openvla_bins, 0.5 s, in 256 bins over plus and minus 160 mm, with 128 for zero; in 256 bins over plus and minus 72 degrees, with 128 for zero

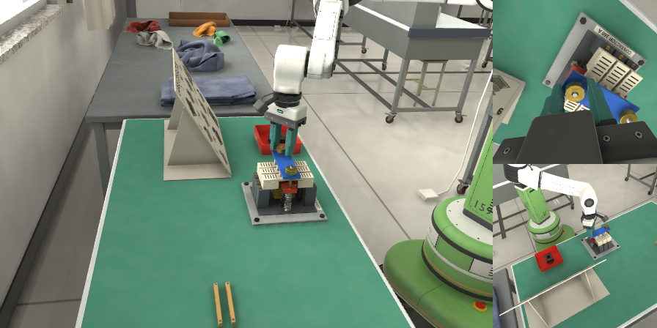R 93 -44 1108, -4 87 49, 78 34 -53, 35. Base. Camera 639, 4 -87 -49

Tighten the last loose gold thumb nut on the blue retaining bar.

128 128 128 128 128 128 1 128 128 128
